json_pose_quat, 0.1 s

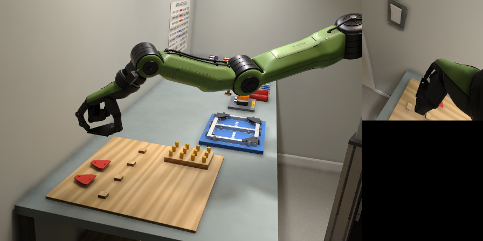R 647 -585 207, 15 6 -99, 37 -93 0, 32, tips 15 14 111, 16 79 111, 6 45 65, -10 42 58. Base. Camera 1234 87 592, -76 -54 -36, -60 80 7
{"arm": {"position": [0.647, -0.585, 0.207], "rotation": [0.016, -0.979, -0.189, -0.077], "gripper": 0.032, "thumb": [0.015, 0.014, 0.111], "index": [0.016, 0.079, 0.111], "middle": [0.006, 0.045, 0.065], "ring": [-0.010, 0.042, 0.058]}, "base": [0.000, 0.000, 0.000]}

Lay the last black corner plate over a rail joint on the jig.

{"arm": {"position": [0.647, -0.585, 0.219], "gripper": 0.017, "thumb": [0.015, 0.017, 0.111], "index": [0.016, 0.076, 0.111], "ring": [-0.010, 0.041, 0.058]}}
